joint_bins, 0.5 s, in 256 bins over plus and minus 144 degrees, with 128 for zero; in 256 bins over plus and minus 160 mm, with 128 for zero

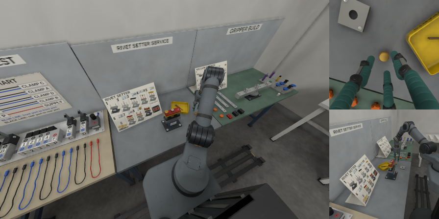R joints 44 -2 52 88 -12 46 -29, 493 -392 68, 1 0 -100, 42 91 0, 43. Torso joints 792. Camera 12 138 824, 60 -26 -75, -40 -92 0

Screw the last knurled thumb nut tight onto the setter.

128 128 132 127 129 124 129 85 128
